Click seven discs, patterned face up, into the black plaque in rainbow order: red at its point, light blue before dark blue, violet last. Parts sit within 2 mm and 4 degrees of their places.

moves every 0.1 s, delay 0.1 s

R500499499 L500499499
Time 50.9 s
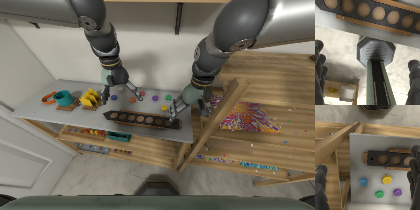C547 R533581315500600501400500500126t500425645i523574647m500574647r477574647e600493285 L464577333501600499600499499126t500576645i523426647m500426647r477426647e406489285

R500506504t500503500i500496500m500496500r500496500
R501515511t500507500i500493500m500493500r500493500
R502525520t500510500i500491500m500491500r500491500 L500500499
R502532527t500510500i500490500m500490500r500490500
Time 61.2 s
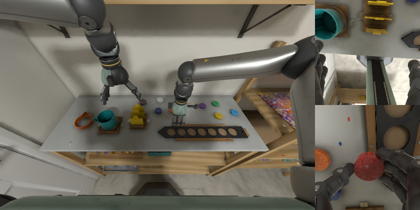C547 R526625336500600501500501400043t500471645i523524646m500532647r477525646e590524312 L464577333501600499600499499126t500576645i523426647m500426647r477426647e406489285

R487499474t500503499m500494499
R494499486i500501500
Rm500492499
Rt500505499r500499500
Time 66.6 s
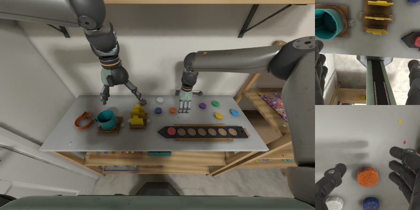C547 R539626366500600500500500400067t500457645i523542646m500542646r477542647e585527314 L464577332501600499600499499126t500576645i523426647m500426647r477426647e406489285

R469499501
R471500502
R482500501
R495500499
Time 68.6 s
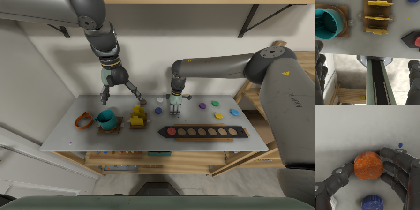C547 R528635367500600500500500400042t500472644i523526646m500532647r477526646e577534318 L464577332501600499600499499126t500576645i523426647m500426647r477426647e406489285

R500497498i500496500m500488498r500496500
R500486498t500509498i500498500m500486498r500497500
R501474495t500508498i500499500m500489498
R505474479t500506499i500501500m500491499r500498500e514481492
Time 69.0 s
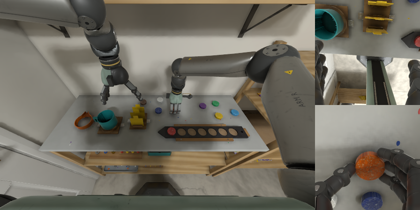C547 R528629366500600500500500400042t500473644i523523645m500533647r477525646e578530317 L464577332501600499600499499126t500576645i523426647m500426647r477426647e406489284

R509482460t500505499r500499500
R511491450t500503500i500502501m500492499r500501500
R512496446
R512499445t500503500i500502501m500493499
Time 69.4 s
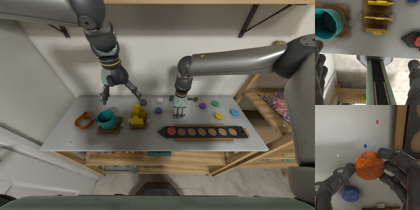C547 R532625350500600501500501400043t500472645i523524646m500533647r477526646e588526313 L464577332501600499600499499126t500576645i523426647m500426647r477426647e406489285

R511499447t500502499r500501500e526497487
R509500456m500494499e518497490
R506500467i500501499
R503499481m500492498
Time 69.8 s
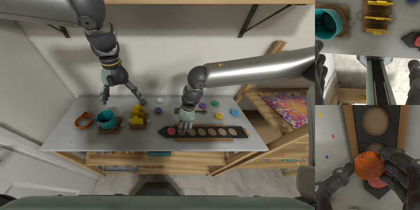C547 R536625328500600501500501400043t500471645i523526646m500532647r477527646e601525307 L464577333501600499600499499126t500576645i523426647m500426647r477426647e406489285

R501499494t500505499i500500499r500499500
Rt500507499i500498500m500491499r500498500
Rt500509498m500491498r500497499
R500500499t500509498i500498500
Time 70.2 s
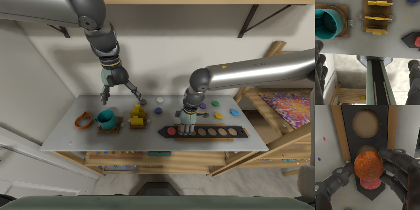C547 R536625327500600500500500400043t500471645i523525646m500532647r477525646e601525306 L464577333501600499600499499126t500576645i523426647m500426647r477426647e406489285

R500506499r500498500
R500512499t500507499m500492499r500499500
R500514499t500506499
R500513499t500505499i500501500r500500501
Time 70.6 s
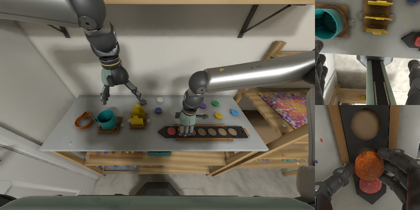C547 R536629327500600500500500400043t500472645i523524646m500532647r477525646e601527307 L464577333501600499600499499126t500576645i523426647m500426647r477426647e406489285

R500510499t500504499m500492499r500501500
R500507498t500503499i500502500m500493499
Rt500502500r500501500
R500501499
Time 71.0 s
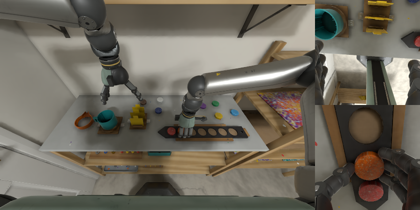C547 R536632327500600500500500400043t500471645i523526646m500532647r477526646e600529308 L464577333501600499600499499126t500576645i523426647m500426647r477426647e406489285

Rt500505499i500499500m500491498r500499500
Rm500492499
Rt500504499i500499500m500494499r500499500
R500500499t500501500i500501500m500498500r500501500
R500499499t500499500m500501500
R500498499i500502500r500502500
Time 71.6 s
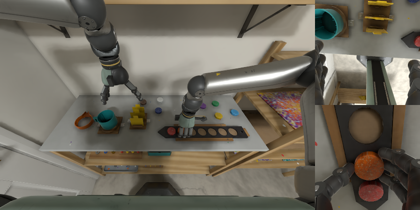C547 R536632327500600500500500400044t500470645i523526646m500533647r477526646e600529308 L464577333501600499600499499126t500576645i523426647m500426647r477426647e406489285

R500497499t500499500i500502500m500501500r500502500
R500493499t500498500i500502500m500501500r500502500
R500490499t500496500i500504500m500503500r500504500
R500490503t500493500i500507500m500506500r500508500
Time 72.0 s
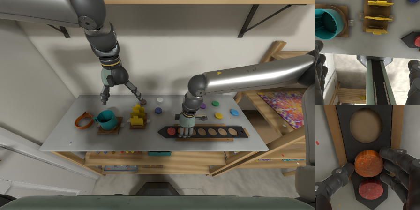C547 R536630327500600500500500400048t500469645i523528646m500534647r477528646e601528308 L464577333501600499600499499126t500576645i523426647m500426647r477426647e406489285

R500492508t500490500i500511500m500509500r500511500
R499494515t500490500i500511501m500509500r500511500
R499498520m500505500
R500502518
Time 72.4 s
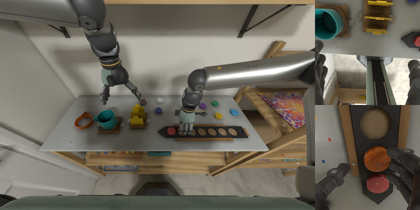C547 R536628332500600500500500400065t500460645i523539647m500543647r477539646e600527308 L464577333501600499600499499126t500576645i523426647m500426647r477426647e406489285

R501504513i500502500m500499500e492502504
R500506506e495502503
R499508501t500499500e497504503
R500511499m500499500
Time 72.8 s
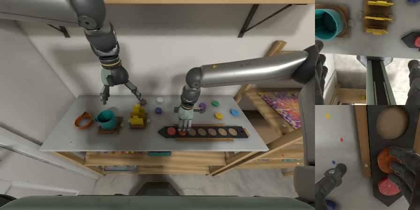C547 R536630337500600500500500400068t500457645i523542646m500543646r477541646e598528309 L464577333501600499600499499126t500576645i523426647m500426647r477426647e406489285

R500515499
R500515499r500501501
Ri500501501m500498501
hold
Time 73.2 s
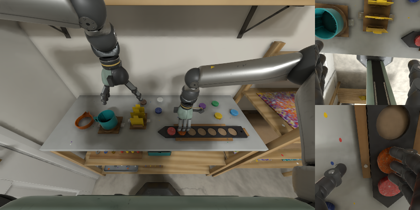C547 R536631338500600497501497400068t500457645i523542646m500543646r477541646e597529311 L464577333501600499600499499126t500576645i523426647m500426647r477426647e406489286

hold
R505496500i500501502r500502502
R512482502m500497502
R529480507m500499501
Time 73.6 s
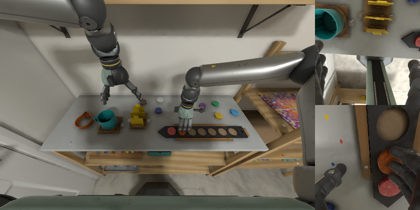C547 R539628338500600498500498400067t500457645i523543647m500542647r477543647e599527308 L464577333501600499600499499126t500576645i523426647m500426647r477426647e406489285

R545489510i500499500r500499500
R552497512i500499499m500501499r500499499e530500480
R553500514e526500481
R553500515e523502482
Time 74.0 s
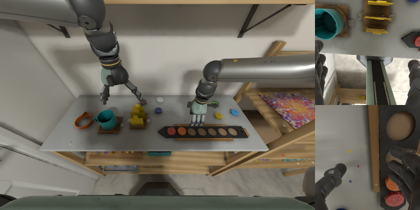C547 R559625344500600500500500400067t500457645i523542647m500542647r477542647e612526299 L464576333501600499600499499126t500576645i523426647m500426647r477426647e406489285

R551501514e520504484
R552500514e517504485
R551500513e515505487
R551500513e511504490
